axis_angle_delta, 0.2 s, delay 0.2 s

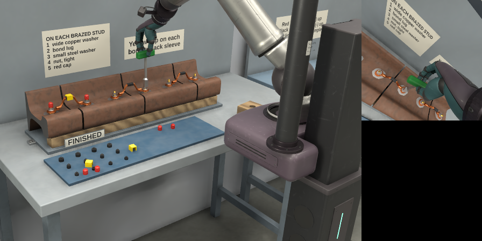R 683 58 1043, -1 0 -100, 100 8 -1, 14, tips 15 33 124, 24 61 125, 6 62 125, -10 43 56, -22 42 51. Base. Camera -712 1003 1539, 71 -57 -41, -61 -79 4

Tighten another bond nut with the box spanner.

position: 0.1 0.1 -0.3; rotation: 0.00 -0.01 -1.00 52.1; gripper: 0.0; thumb: 0.5 3.1 -1.4; index: -0.2 -1.6 -0.6; middle: -0.1 -1.4 -0.7; ring: 0.0 0.0 0.0; little: 0.0 0.0 0.0
base: 0.0 0.0 0.0
